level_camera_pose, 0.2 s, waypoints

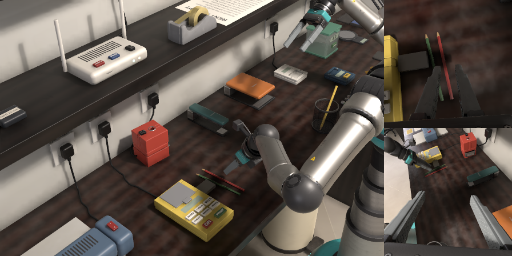R 325 779 1487, -63 59 -50, -43 28 86, 80. L 101 1025 1163, -36 84 41, 73 -2 69, 25. Camera 1090, -1 60 80, 100 2 0
R581695622437559450457528586080 L525756541464584541573498569025

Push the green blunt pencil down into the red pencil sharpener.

L522761538461586532562499579025
